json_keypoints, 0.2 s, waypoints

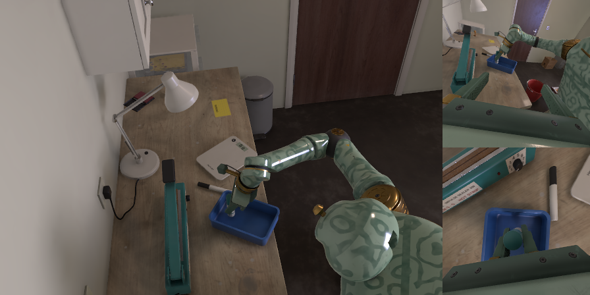R 606 -292 53, 42 7 -91, 13 -99 -1, 22. L 479 104 214, -1 -97 -24, -100 0 4, 110. Camera 305 503 1173, 26 -66 -71, -95 -31 -6
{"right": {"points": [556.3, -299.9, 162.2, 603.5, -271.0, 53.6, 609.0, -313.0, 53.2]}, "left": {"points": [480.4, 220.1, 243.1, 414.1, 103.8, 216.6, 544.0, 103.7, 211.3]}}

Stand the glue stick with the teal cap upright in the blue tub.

{"right": {"points": [556.3, -299.4, 155.4, 603.7, -273.5, 46.7, 608.8, -309.7, 46.5]}, "left": {"points": [480.6, 220.1, 242.8, 414.3, 103.7, 216.3, 544.2, 103.6, 211.2]}}
